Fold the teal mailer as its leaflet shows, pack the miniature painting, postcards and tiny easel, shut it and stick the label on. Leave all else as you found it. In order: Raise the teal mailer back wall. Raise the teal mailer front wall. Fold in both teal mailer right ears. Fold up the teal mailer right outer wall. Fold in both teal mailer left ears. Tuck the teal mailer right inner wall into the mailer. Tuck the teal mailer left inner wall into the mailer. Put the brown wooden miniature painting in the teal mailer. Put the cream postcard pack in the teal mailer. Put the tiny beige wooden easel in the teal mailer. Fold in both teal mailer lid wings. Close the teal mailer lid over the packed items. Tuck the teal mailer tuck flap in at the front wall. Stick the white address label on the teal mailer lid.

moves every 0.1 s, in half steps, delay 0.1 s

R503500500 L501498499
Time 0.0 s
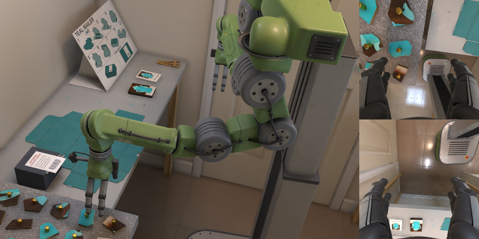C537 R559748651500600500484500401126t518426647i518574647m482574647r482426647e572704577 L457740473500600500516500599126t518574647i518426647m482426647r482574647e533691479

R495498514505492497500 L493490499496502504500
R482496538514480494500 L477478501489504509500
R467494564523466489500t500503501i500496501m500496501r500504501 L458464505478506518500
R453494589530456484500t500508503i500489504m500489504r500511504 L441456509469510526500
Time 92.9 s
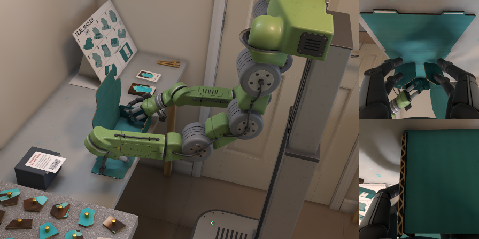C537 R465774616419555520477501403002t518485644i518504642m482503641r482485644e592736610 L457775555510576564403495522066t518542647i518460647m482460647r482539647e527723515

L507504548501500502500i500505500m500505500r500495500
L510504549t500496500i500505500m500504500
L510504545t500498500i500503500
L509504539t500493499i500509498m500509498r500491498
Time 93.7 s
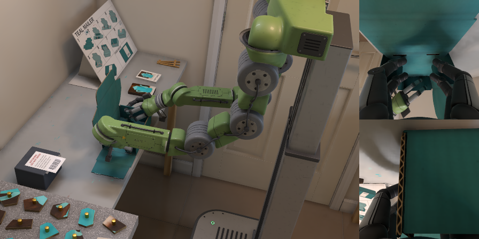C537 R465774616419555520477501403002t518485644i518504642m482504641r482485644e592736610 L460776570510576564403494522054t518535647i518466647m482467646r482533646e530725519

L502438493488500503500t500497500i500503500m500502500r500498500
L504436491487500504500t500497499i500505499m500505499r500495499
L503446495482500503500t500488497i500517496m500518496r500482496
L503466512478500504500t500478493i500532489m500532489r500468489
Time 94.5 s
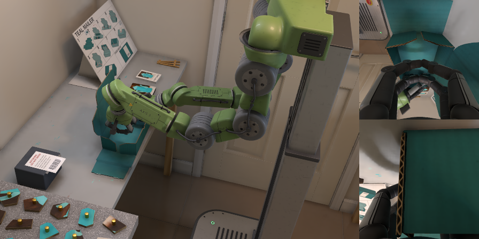C537 R465774616419555520477501403002t518485644i518504642m482504641r482485644e592736610 L462760576503592539403494522000t518509640i518499637m482495638r482505638e531720525

L513510554466500505500t500510506i500482509m500486507r500514507
L510526545469500507500
L508542537471500506500t500498499i500499500m500500501
L506556529472500506500t500499499
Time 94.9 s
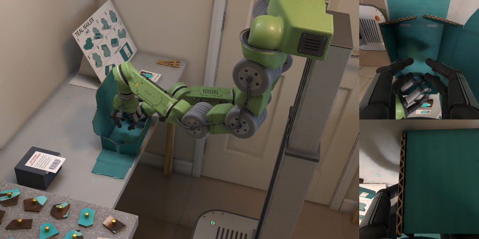C537 R465774616419555520477501403002t518485644i518504642m482504642r482485644e592736610 L465765586499599515403495524024t518520647i518480647m482480647r482520646e529717535

L505564524476500505500m500501500
L504562513486500502500r500499500
L502552506
L500540500499498498500
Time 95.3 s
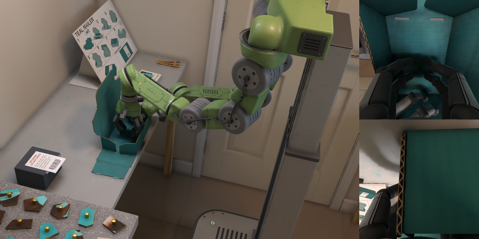C537 R465774616419555520477501403002t518485644i518504642m482504642r482485644e592736610 L466777590497600501403497524022t518519646i518481646m482481647r482519647e528718542

L500530500
L500526500
Li500501501
L500524500499500498500
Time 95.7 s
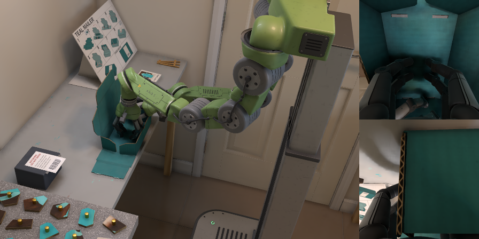C537 R465774616419555520477501403002t518485644i518504642m482504642r482485644e592736610 L466780590498600501403498524023t518519646i518480646m482480646r482519646e527718542

hold
Lt500499500i500500501m500500501r500499500
Rt500519490i500475484m500478486r500529484 Lt500495499i500507499m500507499r500492498
R504518499t500507497i500491496m500492496r500511496 Lt500490497i500513496m500513496r500486495
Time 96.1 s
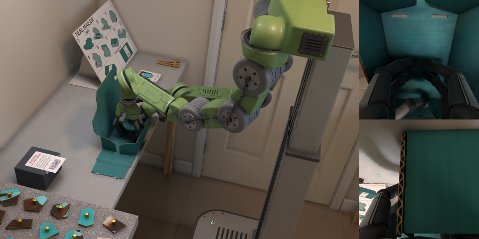C537 R465774616419555520477501403002t518485644i518504642m482504642r482485644e592736610 L466780590499600500403498524023t518519646i518480646m482480646r482518646e526718543

R502512499t500499500i500500501m500500501r500500501 L502524499t500489496i500516495m500517495r500484494
R502506501t500499500i500501500m500501500r500499500 Lt500493498i500511497m500511497r500492497
R502498501t500499500i500501500m500502500r500499500 Lt500507503i500491504m500491504r500512504
R502490501499500504500 Lt500510505
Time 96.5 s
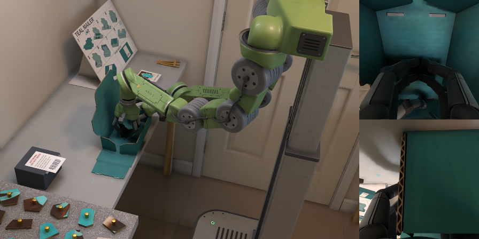C537 R465774616420556520477501403007t518483645i518506643m482506642r482483645e592736610 L464781591497600500403497524001t519511643i518494642m482493642r482506642e527718543

R504488501498500507500 Lt500512505m500487504r500512504
Lt500513505i500488504m500486505r500511504
R500498500m500499499 Lt500513505i500488504m500486505r500510504
Ri500497498 Lt499514504i500487504m500486504r500510503
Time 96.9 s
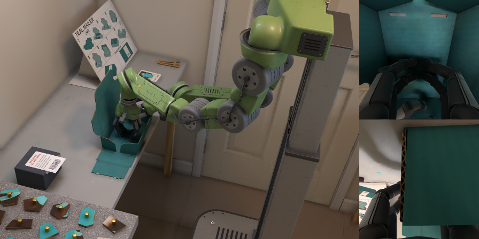C537 R465772616418554519477500403010t518482645i518508644m482507642r482482645e593736610 L465780591497600501403497524013t519515645i518486644m482487644r482515645e527718543

Ri500496498 L498502501500500500500t499513504i500488504m500486504r500510503
Lt499513504i500488504m500486504r500509503
Ri500496497m500499500r500501499 Lt500506502i500491503m500489503r500503501
Rt501501499 Lt501495498r500497499
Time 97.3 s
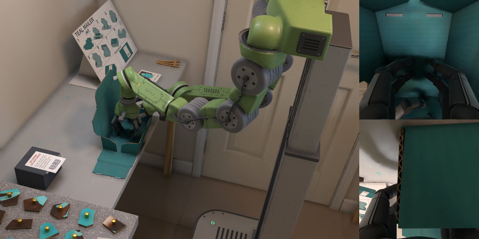C537 R465772616418554519477500403009t518482645i518508643m482506642r482482645e593736610 L464779591497600501403497524033t518527649i518479647m482478647r482524648e527718543

Ri500496498 Lt501492498m500493502r500495499
Ri500495498m500499500 L509512495t500492498i500496502m500494502
R499498498500502500500 L514524490499500496500t500496499i500496501m500495502r500497499
R501496498499502502500 L520534488i500497501m500496501
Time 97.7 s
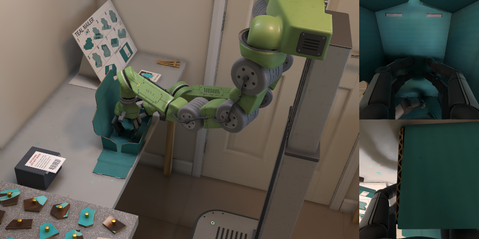C537 R465772616418554519477500403009t519482644i518507642m482506642r482482644e593736610 L464779591497600501403497524025t518520647i518479647m482478647r482520647e527718543

R504490499498500509500m500499500 L517534487m500495502
R506486498496500516500t499502500r500502500
R506486498495500518500
R506488500497500518500 Li500493503
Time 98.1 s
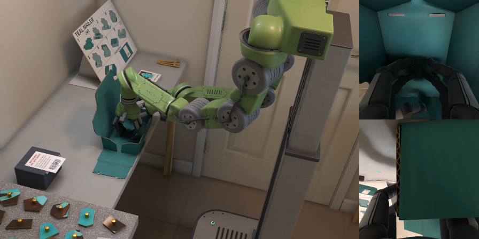C537 R466770616414548518477495403009t518481645i518506642m482506642r482483644e596736610 L465780591497600501403497524022t518520647i518482646m482482646r482519646e527718542

R504492501497500513500t500503499i500495499m500501500r500501500
R504494499498500509500t500503499 Lt500498500i500492504m500492504
hold
Lm500491504
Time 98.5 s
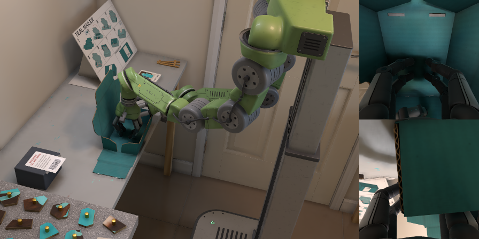C537 R467768616410541518477492403009t518482645i518507643m482506642r482484644e600736610 L465780591497600501403497524022t518520647i518482646m482482646r482519646e527718542

Rt500503498i500494497 Lt500497499i500491504
Rt500504498 Li500490504
R500500500498500501500t500498501i500504502m500508504r500496502 Lm500490504
Rt500502501i500497500m500501502r500504500 L509532489t500501500i500489504
R501500502496500499500t500509498i500488495m500490497r500514495 Lm500489504
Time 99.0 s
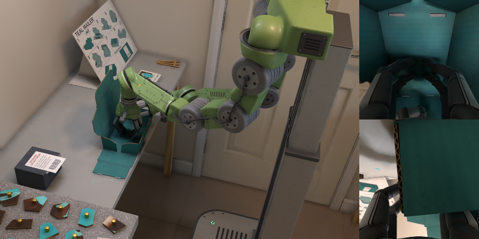C537 R467768616410540517477491403010t518482645i518507644m482508643r482484645e600736610 L466780591498600501403498524019t518518646i518483646m482483646r482519646e527718542

R499500504493498498500t500517493i500476487m500478488r500525488 Li500488504
R500502506493498498500t500517492i500476486m500480488r500521489 Lm500488504
R502500506491500498500t500517493i500475486m500481490r500519491 Li500487504
R504498505491500498500 Lm500488504
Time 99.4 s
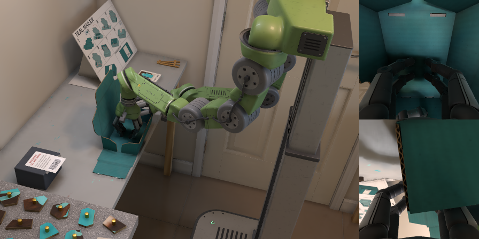C537 R467768617410542515478487403004t518486644i518505644m482503642r482492642e600736610 L466780591498600501403498524020t518519646i518483646m482482646r482519646e527718543

Rt501514494 Li500486504m500488504
R503500503i500474485 Lm500487504
hold
R501500504499500498500
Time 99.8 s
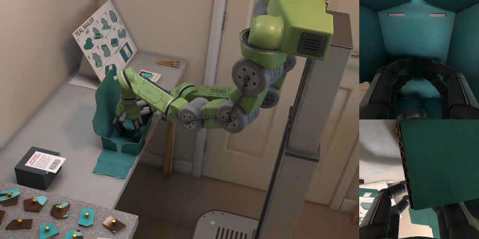C537 R467768617410543513478483404004t518487644i518506645m482503643r482492643e600736610 L465780591498600501403498524021t518519646i518482646m482482646r482519646e527718543

Li500485504
R502500501500500500500 Li500485505
Lm500487505
hold
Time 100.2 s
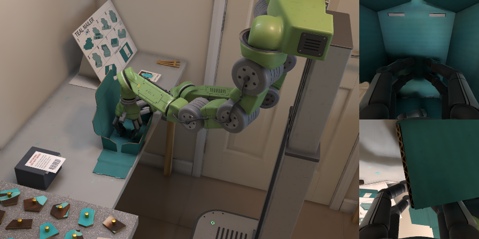C537 R467768617411543512478482404003t518487644i518506645m482503643r482492643e600736610 L465780591498600501403498523021t518519646i518482646m482482646r482519646e527718543

Li500484505m500487505
hold
Lm500486504
R501502504
R501504504t500513494i500473483
R503508503i500474484
R502512501 Li500483504
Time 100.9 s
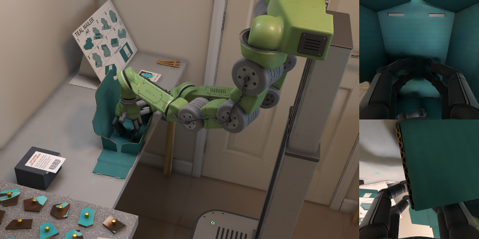C537 R467768617410542512478482404003t518487644i518506645m482503643r482492643e600736610 L465780591498600501403498524021t518519646i518482646m482481647r482519646e527718543

R502514501 Li500483505
R502516501503500497500
R502518501505500496500
R502520501507500496500
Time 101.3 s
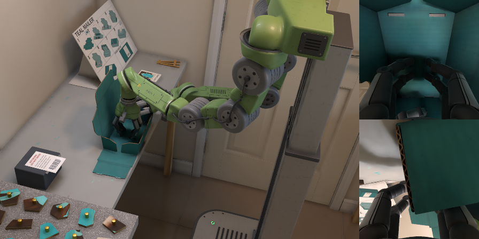C537 R467769617410542513478484404003t518487644i518506644m482503643r482492643e600736610 L465780591498600501403497523021t518519646i518482646m482482647r482519646e527718543

R502520501507500496500 Li500482504m500485504
R502522501
R502522501503500495500 Li500481504
hold
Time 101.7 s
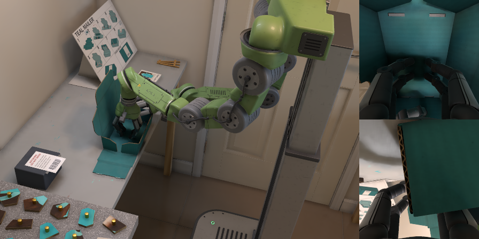C537 R467769617410542514478487403003t517487644i518506644m482503643r482492643e600736610 L465780591498600501403497524021t518519646i518482646m482482647r482519646e527718543

hold
R503522503 Li500480504
R503524503t501512495i500474484 Lm500484503
R503528503
R503534503t501514493i500476487
R503538503503500495500 Li500479505m500484504
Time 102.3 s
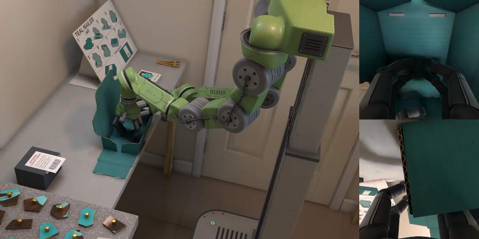C537 R467769617410542514478487403003t517487644i518506644m482503643r482492643e600736610 L465780591498600501403497523021t518519646i518482646m482482646r482519646e527718543

R502542501 Lm500483504
R502548501 Li500478505
R503554503
R503558503502500493500 Li500477505
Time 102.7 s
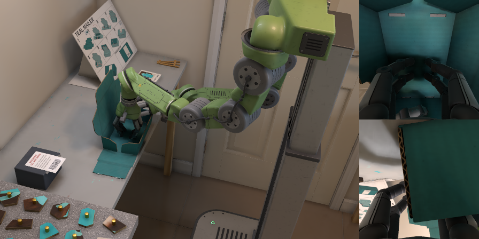C537 R467769617410540515479488403003t517487644i518506644m482503642r482492643e599736610 L466780591497600501403497524021t518519646i518482646m482482646r482519646e527718543

R503560503 Lm500482505
R503562503
R503564503 Li500476505
hold
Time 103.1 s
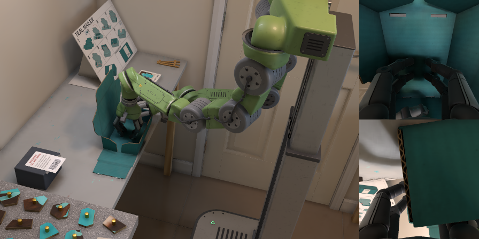C537 R467769617409539515479488403003t517486644i518505644m482502642r482492643e599736610 L466780591497600501403497524021t518519646i518482646m482482646r482519646e527718543

hold
hold
R505562503503502487500 Lm500482504
R504562501504502486500 Li500476505
R503562497509500487500
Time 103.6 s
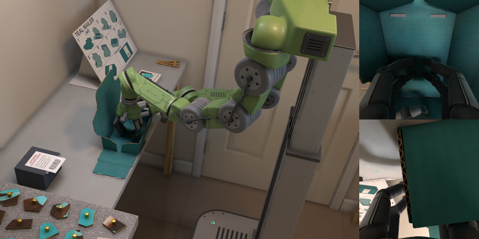C537 R467769617409539516478489403003t517486644i518505644m482502642r482492643e599736610 L466780591497600501403497524022t518519646i518481646m482481647r482519646e527718543

R503562495511500487500 Lm500482504
R505560495513500486500
R504560493513500486500
R504558493511500487500
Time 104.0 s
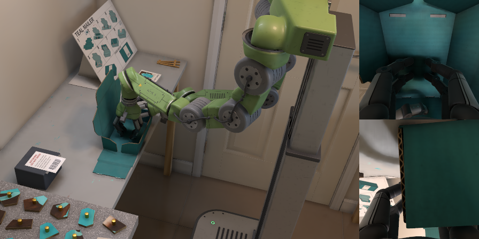C537 R467769616410540519478497403003t517485644i518504643m482500641r482490644e598737610 L466779591497600501403497524022t518519646i518481647m482481647r482519646e527718543

R504558493509500487500
Ri500480489m500488493r500523488
R505556496502498491500
Lm500483504
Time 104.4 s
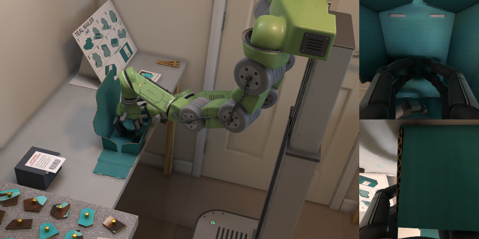C537 R467770615411540523477504403003t517483644i518503643m482497640r482488645e597737611 L466779591497600501403497524023t518519646i518480647m482480647r482519646e527718543

R505556496
hold
Li500478504m500484504
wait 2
R506556498495500491500t501514495i500485492m500494497r500519491
R506556498493500491500t501511497i500489495m500498499r500515493
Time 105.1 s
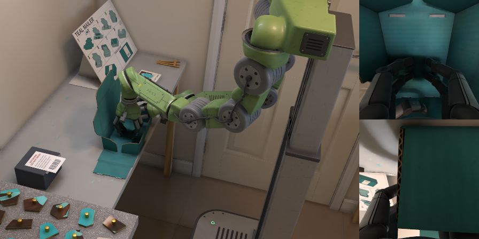C537 R467770615411540523477506403003t518483644i518503643m482497639r482487645e597737611 L466779591497600501403497524023t518519646i518480647m482480647r482519646e527718543

R507558502492498492500t501509498i500492497m500500501r500512495
R507558504490498493500t501508498i500494498m500502502r500510496 Lm500485503
R508558506490500493500t501507498i500495498m500504503r500508497
Ri500496499r500507498 Li500479503
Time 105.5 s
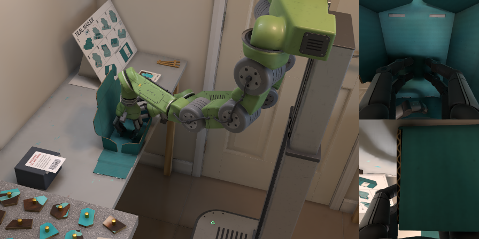C537 R467770615410539521478501403004t518482645i518503643m482497639r482487645e598737611 L466779591497600501403497524023t518519646i518480647m482480647r482519646e527718543

R507558504495500489500t500506499i500497499m500505504r500506498
Li500479504m500486503
R507558504t500505499i500498499m500505504r500505498
Rm500506504 Li500480504m500486504
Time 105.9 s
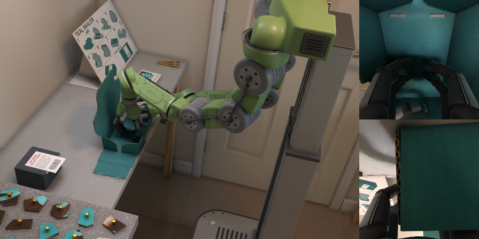C537 R467770616410539520478498402005t518482646i518503643m482498639r482487645e598737610 L466780590497600501403497524023t518519646i518480646m482480647r482519646e527718543

Ri500498500
Rr500504499 Lm500487504
Rm500506505 Li500481504
hold
Rt500504499i500499499m500507505r500503499
Rt500503499i500501500m500508506r500501499
R507560504t500502500i500502501m500509507r500501500 Li500481505m500487504
R507562504t501501500i500502501m500510507r500499500 Li500482505
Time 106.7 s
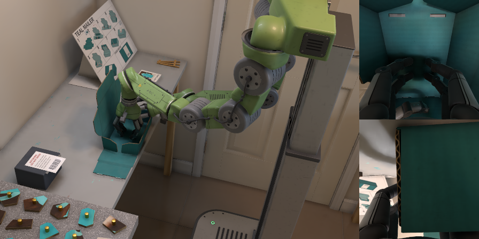C537 R466770616410539519478498402007t518482646i518505644m482499639r482487645e598737610 L466780590497600501403497524023t518519646i518480646m482480647r482519646e527718543

R507564504i500502501m500511507
R507566504r500499500
Rt500501500i500502501 Lm500487503
R510566506m500512508
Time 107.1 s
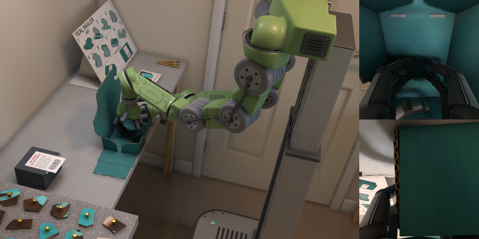C537 R466770615410538519478498402011t519481647i518507645m482498638r482485646e598737610 L466779590497600501403497524023t518519646i518481647m482481647r482519646e527718543

hold
Rr500499500
Rm500513508
Li500482504
Ri500501500
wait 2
R510568506t500505498i500495498m500508507r500506499
Rt500512496i500486494m500500504r500515495
R511570503t500518493i500478488m500493499r500523490
Rt500518492i500481489m500491498r500523489 Lm500487503
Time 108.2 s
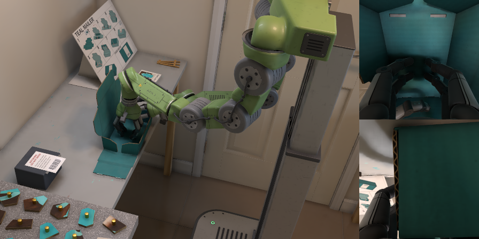C537 R466770615410538519478498402005t518481646i518503644m482498638r482486646e597737610 L466779590497600501403497524022t518519646i518481647m482481647r482519646e527718543

R509572504t500519492
R511572501
hold
Rm500491498
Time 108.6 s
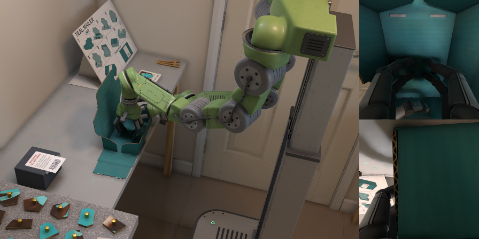C537 R466770615410538520478498403004t518482646i518502643m482498638r482486646e597737610 L466780590497600501403497524022t518519646i518481647m482481647r482519646e527718543

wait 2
Rt500514495i500489495m500496502r500517493
Rt500510497i500494497m500501504r500512495
R509572502t500508498i500497499m500504505r500509497
R509572502496498485500t500506498i500499500m500506506r500506498
Rt500505499i500501501m500508507r500504499
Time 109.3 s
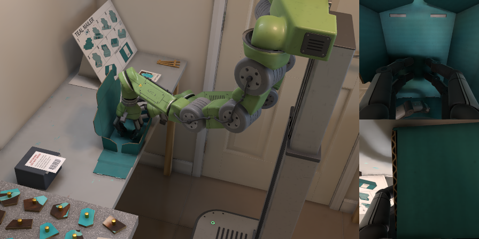C537 R466770615410538520478498402005t518481647i518502644m482497638r482486646e597737610 L466780590497600501403497524022t518519646i518481647m482481647r482519646e527718543

Rt500504499i500502501m500510508r500503499
R509572504498500486500i500503501m500511508r500502499
Rt500504499i500503501m500512508
Rt500503499r500501500
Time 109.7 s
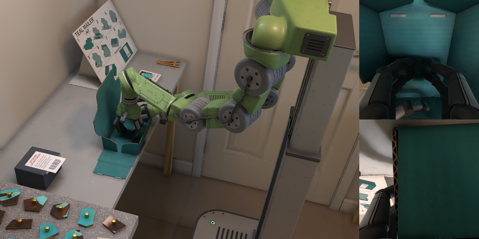C537 R466770615409538519479498402008t518480647i518504645m482497637r482485646e597737610 L466780590497600501403497524022t518519646i518481647m482481647r482519646e527718543

Rt500505499i500500499m500511508r500503500
Rt500508497i500494497m500506506r500509497
Rt500513495i500489494m500501503r500514494
Rt500513495i500489495m500500503r500515494
hold
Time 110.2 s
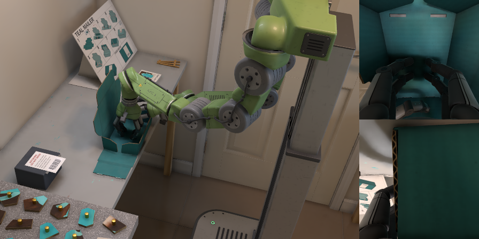C537 R466770615409538519479499402005t518481646i518502643m482497637r482485646e597737610 L466780590497600501403497524022t518519646i518481647m482481647r482519646e527718543

Rr500515494
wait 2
R509568504 L506516490501500498500t500502500i500479504m500484503r500502500
R509564504 L505496488505498496500t500503500i500478503m500483502r500503500
R511560501 L501470487512498497500t500507500i500475501m500481500r500507500
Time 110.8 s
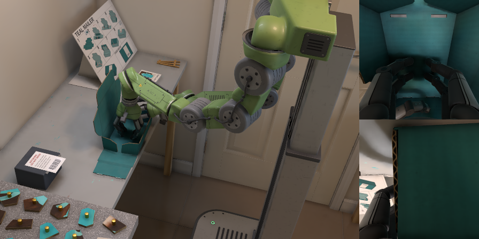C537 R466770615409538519479499402005t518481646i518501643m482497637r482485646e597737610 L467779590498600501403498524025t518519646i518478647m482477648r482519646e527718542

R511558501 L496444487516498498500t500503500i500489500m500499499r500504500
L494438479520498498500t500507500i500504498m500503498r500507500
L491446469522498498500t500508500i500508497m500504498r500509500
L490456455528500494500t500513500i500502498m500496499r500513500
